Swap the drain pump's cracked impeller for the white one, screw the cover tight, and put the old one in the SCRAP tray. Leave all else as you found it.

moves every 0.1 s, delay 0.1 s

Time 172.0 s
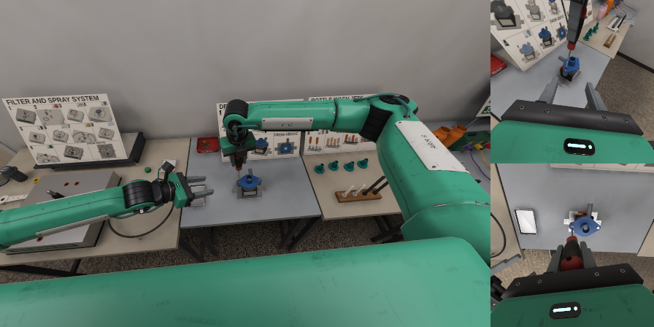C553 R498633349500600500598500521032e590568336 L471636331574550546553500415055e352585262 E495553

R499501498499552500500
R499501498499552500500
R500501499499552501500
R500502500499552501500
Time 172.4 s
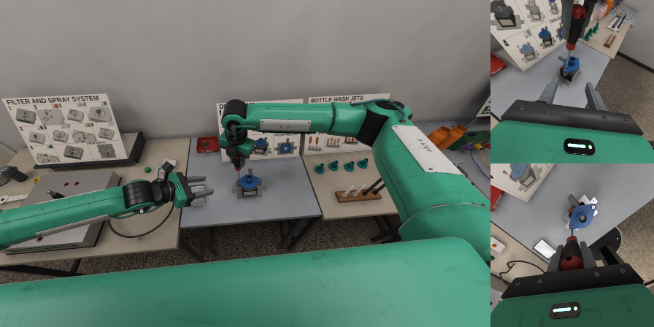C553 R497633349500600501584500446032e589571335 L471636331574550546553500415055e352585262 E495553

R500501500499552500500
R500501500499548500500e498507499
R501498499500530500500
R501496499500509500500
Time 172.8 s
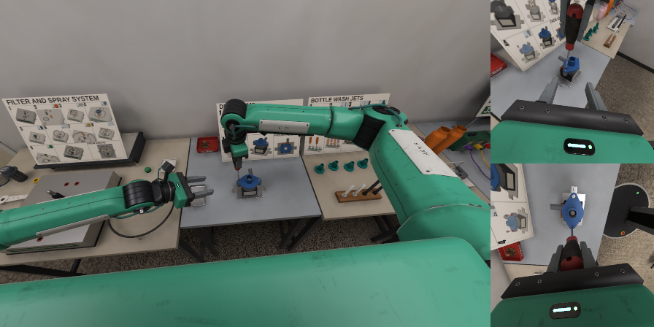C553 R497633350500600500528500404032e589575335 L471636331574550546553500415055e352584262 E495553

R501495498499488500500
R502496498500472500500
R502498498501459500500
R502499497500450500500
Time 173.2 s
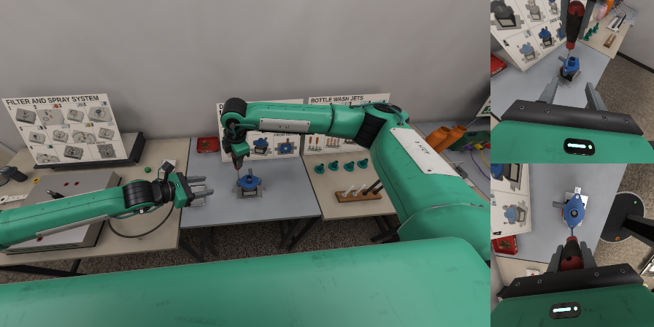C553 R497632350500600500552500414032e589574335 L471636331574550546553500415055e352585261 E495553

R503499497500447500500
R503499499501446500500
R503499499501445500500e500489502
R503499498500445500500
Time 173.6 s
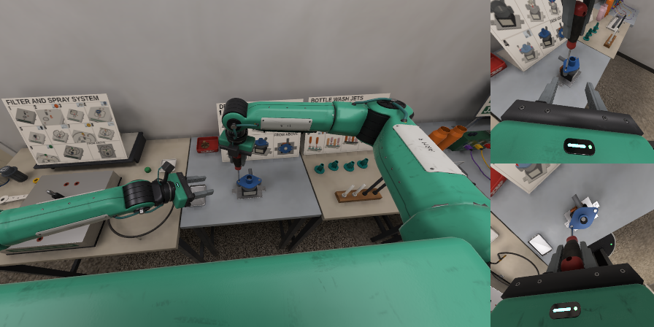C553 R497632349500600500598500479032e590571335 L471636331574550546553500415055e352584261 E495553

R503498499500446500500
R503499500501446500500
R503499500501446500500
R503499500500446500500
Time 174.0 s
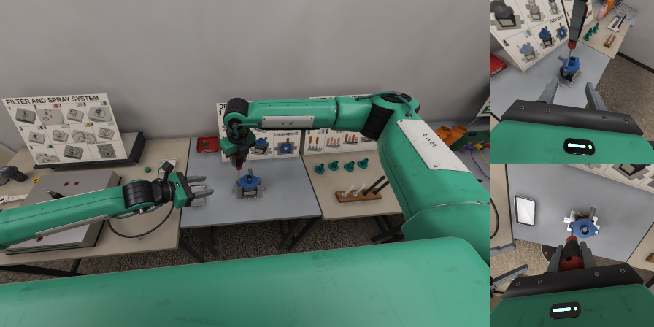C553 R498631349500600500581500558032e590567336 L471636331574550546553500415055e352584261 E495553

R503499501500446500500
R502499501501445500500
R501499501501445500500
R501499501501446500500
